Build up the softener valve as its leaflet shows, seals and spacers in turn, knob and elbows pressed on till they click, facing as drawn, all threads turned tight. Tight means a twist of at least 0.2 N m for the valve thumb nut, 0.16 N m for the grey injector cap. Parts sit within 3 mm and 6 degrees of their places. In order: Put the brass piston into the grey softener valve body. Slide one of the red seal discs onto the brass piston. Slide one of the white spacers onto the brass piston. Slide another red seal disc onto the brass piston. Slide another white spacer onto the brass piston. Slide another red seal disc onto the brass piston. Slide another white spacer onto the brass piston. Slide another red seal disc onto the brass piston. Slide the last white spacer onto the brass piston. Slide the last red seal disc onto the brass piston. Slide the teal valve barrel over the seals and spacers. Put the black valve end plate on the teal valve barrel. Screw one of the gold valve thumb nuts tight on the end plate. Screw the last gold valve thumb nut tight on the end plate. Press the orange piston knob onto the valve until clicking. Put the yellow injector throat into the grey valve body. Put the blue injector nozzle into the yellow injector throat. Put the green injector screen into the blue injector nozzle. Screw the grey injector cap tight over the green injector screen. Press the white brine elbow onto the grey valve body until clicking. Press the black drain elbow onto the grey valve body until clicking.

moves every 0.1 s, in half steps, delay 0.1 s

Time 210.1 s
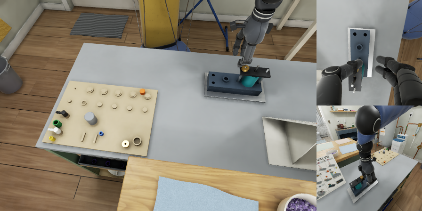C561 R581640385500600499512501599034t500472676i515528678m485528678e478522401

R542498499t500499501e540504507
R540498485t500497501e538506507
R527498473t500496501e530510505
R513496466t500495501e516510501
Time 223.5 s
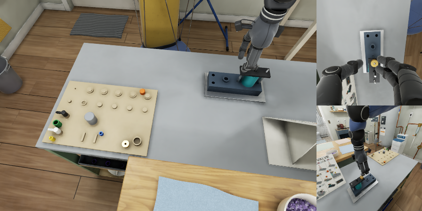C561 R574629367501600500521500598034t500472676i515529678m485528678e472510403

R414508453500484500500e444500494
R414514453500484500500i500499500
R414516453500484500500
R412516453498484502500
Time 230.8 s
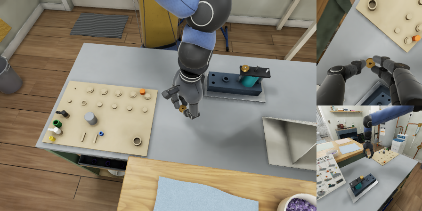C561 R526644333500600499454501589013t500481676i515518678m485516678e444527398

R592474545e560494498
R591474543e564492500
R594474545500498500500e568488502
R594474545e574472508
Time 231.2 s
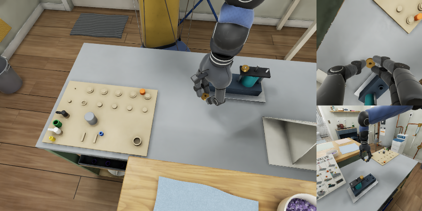C561 R546639342500600499454501589013t500481676i515518678m485516678e457523399

R592474545e576474510
R592474545i500490496m500492497e572486510
R591474543e572496510
R591474543500498498500e574498510
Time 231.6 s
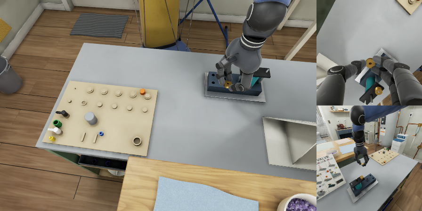C561 R566634352500600499454501589013t500481676i515518678m485516678e472518401

R591476543
R592476545e583486519
R594476547t500512496m500491497e591474527
R591474543500498500500e587484527
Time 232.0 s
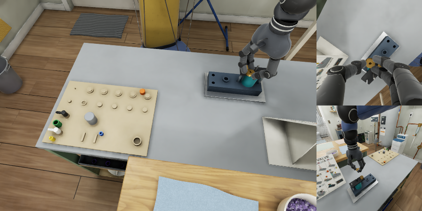C561 R586629361500600500453500588013t500481676i515518678m485516678e489514406

R583486539t500512495i500489496e577504522
R571502536
R551516526
R533524517
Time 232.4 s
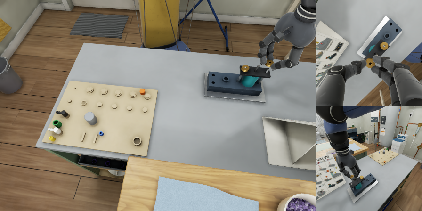C561 R601630369500600500452500588013t500481676i515518678m485516678e503515410

R516522509
R506514506
Rt500513495m500490496
R500500504i500488496
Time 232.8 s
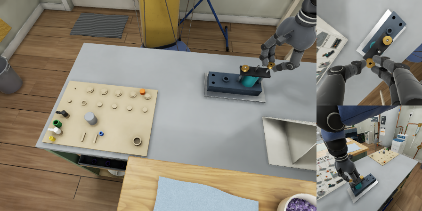C561 R604633370500600500452500588013t500481676i515518678m485516678e505517410

hold
R502498502
hold
hold
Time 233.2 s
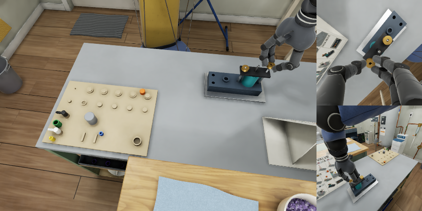C561 R604634370501600500452500588013t500481676i515518678m485516678e505518410

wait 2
R502508502
R504516502
R502520502
R500516502
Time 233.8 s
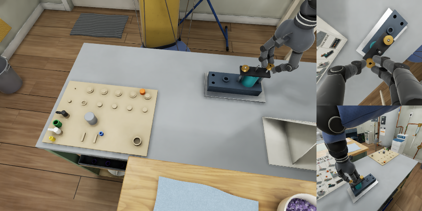C561 R604636370501600500452500588013t500481676i515518678m485516678e505520409

R500514502
R500512502t500511496i500489496m500491497
R500506502t500510496i500490496m500493497
Rt500511496i500489496m500491497
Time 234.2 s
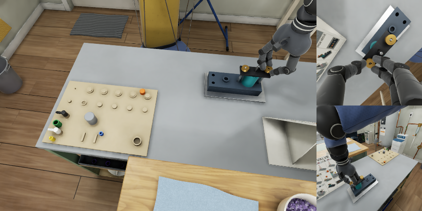C561 R604640370501600500452500588013t500481676i515518678m485516678e506522409

Rt500513495i500489496m500490496
Rt500514495i500488496m500489496
R498498500498506500500
R498500500498542500500
R496500500500580500500
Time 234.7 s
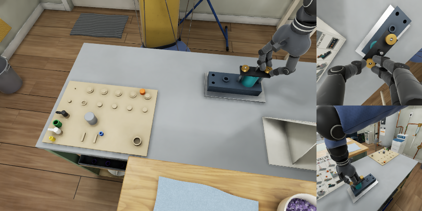C561 R604640370501600499457501590013t500482676i515518678m485516678e505523409

R496500500500598500500e496540490
R496500500500596500500
R496498502500564500500e504518498
R498498502500528500500
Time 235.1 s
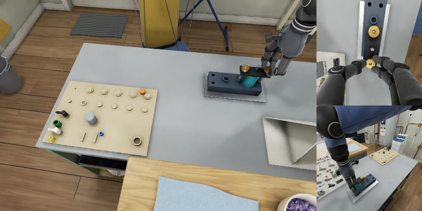C561 R604640369501600499523500597013t500482676i515518678m485516678e503528407

R498500502500510500500
hold
hold
hold
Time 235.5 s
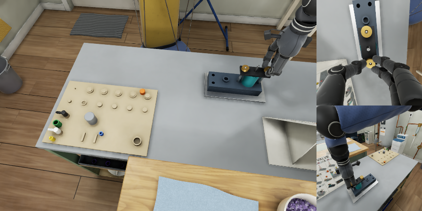C561 R604640369501600500530500595013t500482676i515518678m485516678e503529407

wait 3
Rt500507498i500494498m500494498e512490506
R500498504t500499500i500499500m500499500
R502498514t500498500i500501500m500501500e512484508
R503500526t500497500i500503500m500503500e508486506
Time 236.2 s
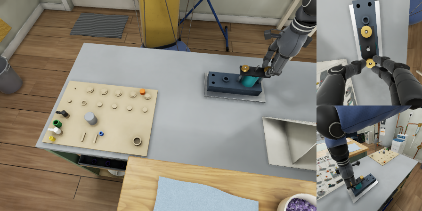C561 R604640370501600500530500595016t500479677i515518678m485517678e504525408

R493500534t500498499i500505500m500504500
R481500537t500497499i500508500m500509500
R483500541t500497498i500508500m500510500
R493498542
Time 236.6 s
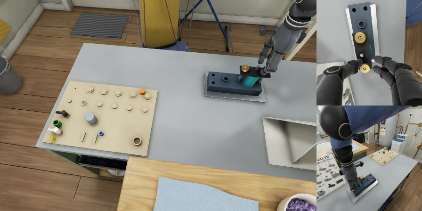C561 R600640376501600499530501595033t500469677i515525678m485524678e499523406

R511496538
R525496529t500500499
R535498521
R544498509t500502500
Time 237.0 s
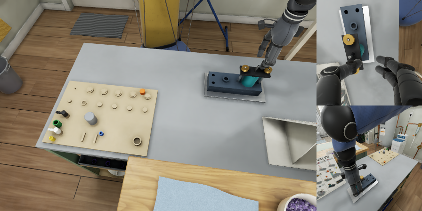C561 R603640383500600499531500595036t500470675i515528678m485529678e501523407

R548498490
R537500477
R521500469t500495502
R507498466t500494502
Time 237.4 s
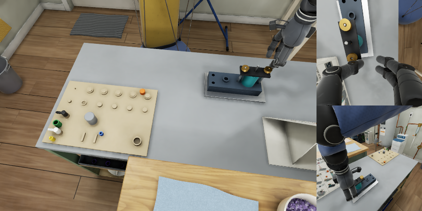C561 R612640379500600500530500595032t500474675i515528678m485529678e510525410

R489498466t500494502
R475498473t500494502
R465498485t500495501
R458498497t500496501
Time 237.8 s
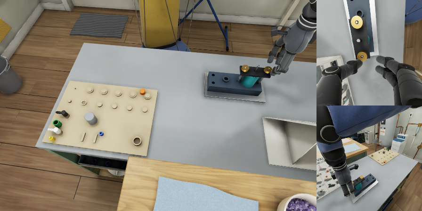C561 R608640373501600500530500595039t500467677i515528678m485529678e507525409

R458498513t500499500e464492487
R465498523t500502500
R481498533t500503499
R493498536t500504499
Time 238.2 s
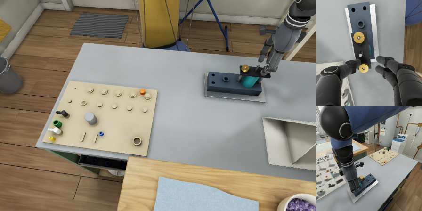C561 R601640377501600499530501595040t500466678i515528678m485529678e499523406

R511498536
R523498529t500503499
R535498521t500504499
R542498507t500504499
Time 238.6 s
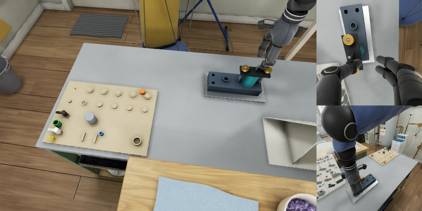C561 R603640383500600499531500595035t500471676i515528678m485529678e501523407

R546498490
R537500477t500498501
R523500469t500496502
R507498466t500495502
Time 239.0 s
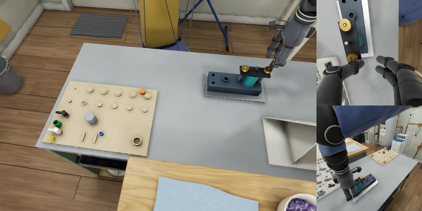C561 R612640379500600500530500595031t500475675i515528678m485529678e510525410

R491498466t500494502
R475498473t500493502
R463498485t500493501
R456498497
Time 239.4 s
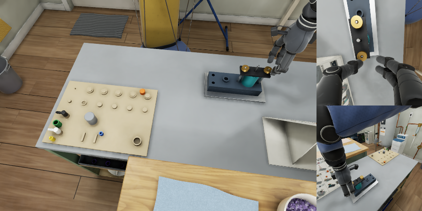C561 R608640373501600500530500595038t500467678i515528678m485529678e507525409

R458498513
R465498523e468494489
R481498533t500503500
R495498536
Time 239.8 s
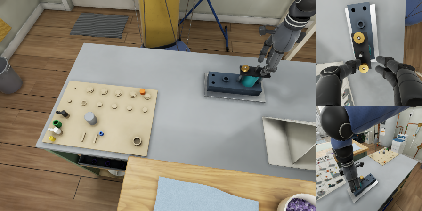C561 R600640377501600499530500595040t500466677i515528678m485529678e499523406

R511500536t500503499
R523498529t500503499
R535498521t500504499
R544496509t500504499
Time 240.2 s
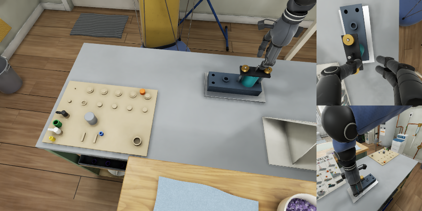C561 R603640383500600499531500595035t500471676i515528678m485529678e501524407

R546496490
R537500477
R521500467t500497501
R507498466t500495501
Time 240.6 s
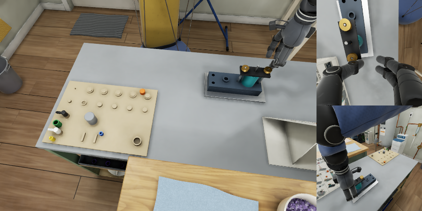C561 R612640379500600500530500595031t500475675i515528678m485529678e510525410

R489498468t500494502
R477498475
R465498483t500495502
R458498493t500495501
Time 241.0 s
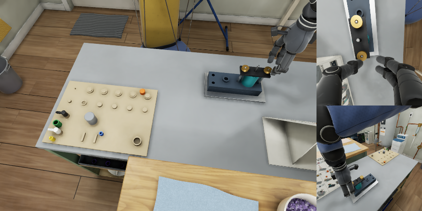C561 R608640373501600500530500595038t500468677i515528678m485529678e508525409

R470498499
R486498496t500501499
Rt500502499
Rt500503499
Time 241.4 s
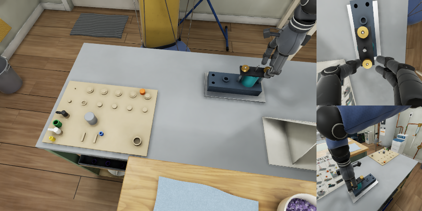C561 R604640371501600500530500595038t500468677i515528678m485529678e504525408

hold
hold
hold
hold
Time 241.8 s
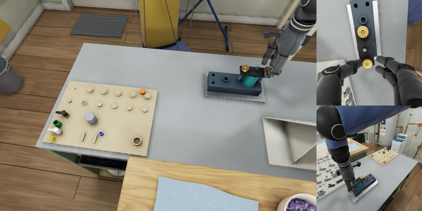C561 R604640372501600500530500595037t500469676i515528678m485529678e504525408

hold
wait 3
R502500502e510502504
hold
hold
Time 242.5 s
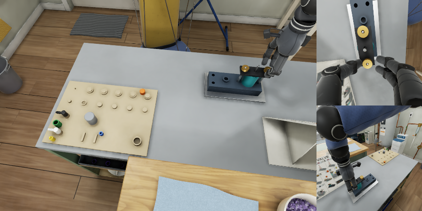C561 R604641371501600500530500595037t500469676i515528678m485529678e504525408

R500496504
hold
R502498506
R502498512
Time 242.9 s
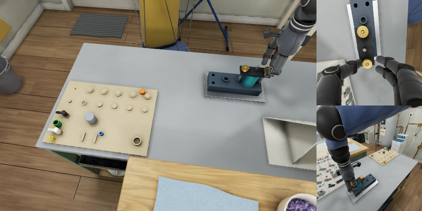C561 R604641372501600500530500595037t500469676i515528678m485529678e504524408

R491498520
R479498527t500502500
R481498533t500504500
R491498538
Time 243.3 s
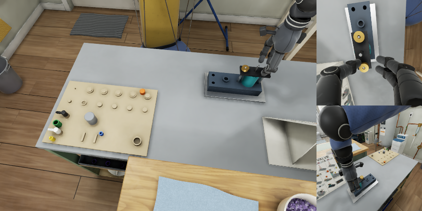C561 R601641376501600499530501595039t500467677i515528678m485529678e499523406

R509498538t500505499
R525498531t500504499
R537498521t500504499
R542498507
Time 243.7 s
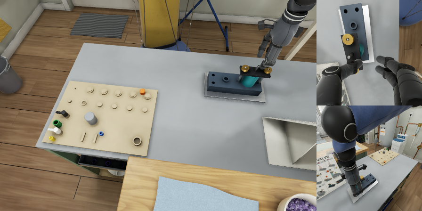C561 R604640383500600499531500595033t500473676i515528678m485529678e502524407

R542498491
R535498479500498500500t500498501
R521498469t500496501
R507498468t500496501
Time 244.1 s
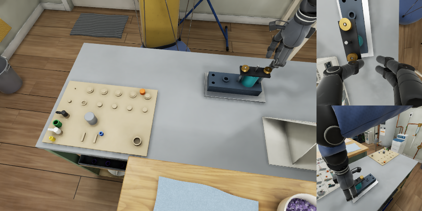C561 R612640379500600500530500595032t500474676i515528678m485529678e510526410

R491498468t500495501
R477498473t500494501e492500496
R465498483t500494501
R458498497t500495501
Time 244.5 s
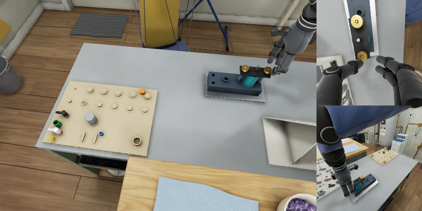C561 R608641373500600500529500596037t500469677i515528678m485529678e508525409

R456498513t500498500
R465498525
R479498535t500503499
R493498538
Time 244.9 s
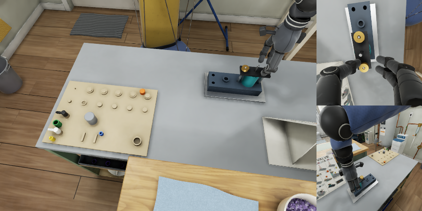C561 R601641377501600499530501596040t500466677i515528678m485529678e499523406

R511498536t500504500
R523498529t500504500
R535498519t500505499
R544498509
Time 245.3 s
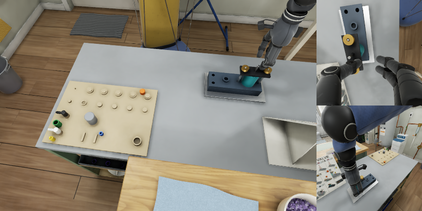C561 R603641382500600499531501595035t500471676i515528678m485529678e501524407

R548498492t500501500
R537500479t500498501
R521498467t500497501
R507498466t500496501
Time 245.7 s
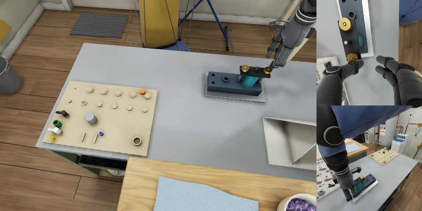C561 R612641379500600500530500595032t500474676i515528678m485529678e510526410

R491496468t500495501
R477498475e492500496
R465498485t500495501
R458498497
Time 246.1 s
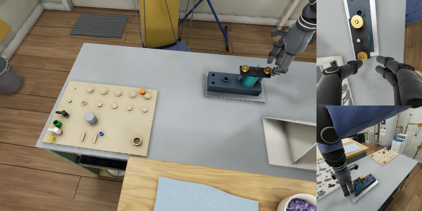C561 R608641373500600500529500596038t500468677i515528678m485529678e508525409

R458498513
R465496525t500502500
R479496535
R493498538t500506499
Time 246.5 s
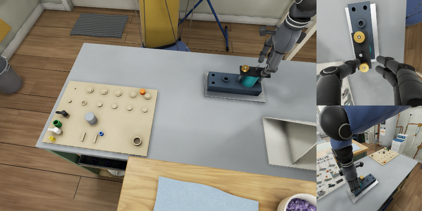C561 R601640377501600499530501596040t500466678i515528678m485529678e499523406

R511498536t500504499
R525498529t500504499
R537498521
R544498509t500504499
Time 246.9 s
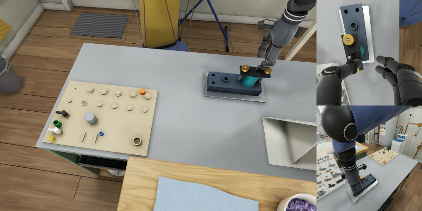C561 R604640383500600499531500595034t500472676i515528678m485529678e502524407

R544498491
R535500477t500498500
R521500469t500496501
R507498468t500496501
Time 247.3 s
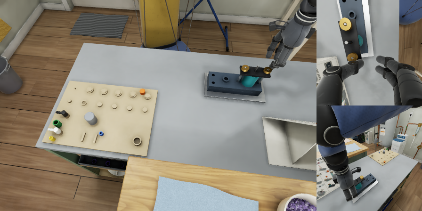C561 R612641379500600500530500595032t500474675i515528678m485529678e510526410

R491496468t500495501e508500504
R477496473t500494502e490500496
R463496483e474500489
R460498493t500496501
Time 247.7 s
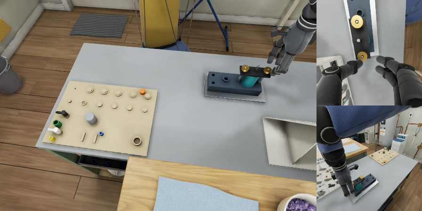C561 R608640372500600500530500596038t500468677i515528678m485529678e508525409

R472498499t500499500
R488496498
Rt500502499
Rt500503499
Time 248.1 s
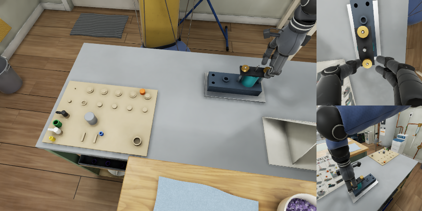C561 R604640371501600500530500595038t500468677i515528678m485529678e504524408

hold
hold
hold
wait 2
R502498500500478500500i500499500m500499500
